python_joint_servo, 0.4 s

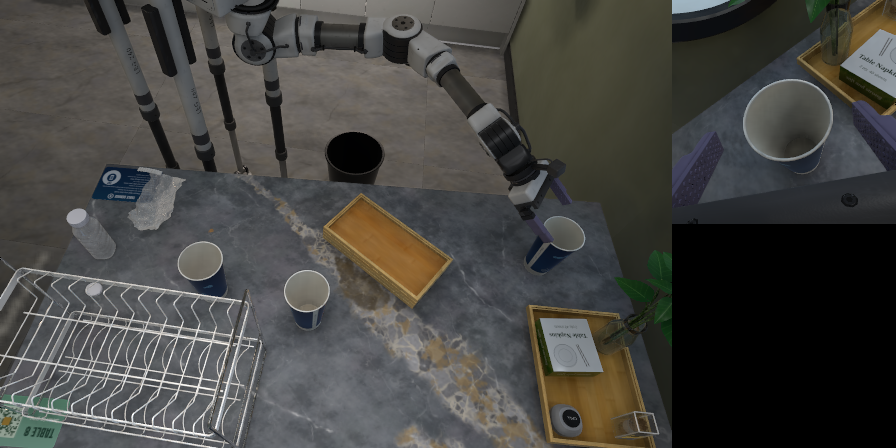R joints -36 96 94 66 120 47 -48, 1060 42 930, 81 5 -59, 5 -100 -1, 110. Torso joints 547. Base. Camera 978 -682 1704, -30 45 -84, 80 60 4
arm.servo_j([-0.625, 1.679, 1.639, 1.152, 2.098, 0.813, -0.841])
arm.gripper.move(0.110)
torso.move(0.547)
base.move(0.000, 0.000, 0.000)

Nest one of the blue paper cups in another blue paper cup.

arm.servo_j([-0.592, 1.651, 1.648, 1.089, 2.101, 0.784, -0.819])
